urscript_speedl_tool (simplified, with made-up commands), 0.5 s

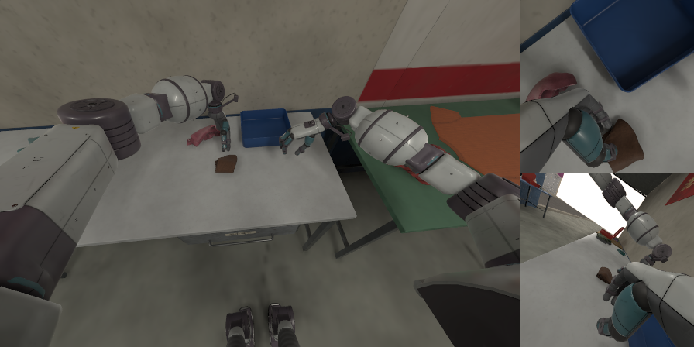R 139 565 527, -25 97 -1, -97 -25 1, 37, tips 22 29 153, 30 86 155, 6 87 154. L -169 615 599, 9 60 -80, 6 -80 -59, 34, tips 22 -31 153, 30 -85 154, 6 -86 154. Base. Head -6 54. Camera 1486, 0 81 58, 100 0 0

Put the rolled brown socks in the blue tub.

right: speedl(in_tool([0.000, 0.000, 0.000, 0.00, 0.00, 0.00]), a=5)
right: rq_move(176)
right: set_thumb([0.000, 0.000, 0.000])
right: set_index([0.000, 0.000, 0.000])
right: set_middle([0.000, 0.000, 0.000])
left: speedl(in_tool([0.001, 0.053, -0.036, 0.42, -0.05, 0.05]), a=5)
left: rq_move(182)
left: set_thumb([0.000, 0.000, 0.000])
left: set_index([0.000, 0.000, 0.000])
left: set_middle([0.000, 0.000, 0.000])
set_base([0.000, 0.000, 0.000])
set_head([0.00, 0.00])
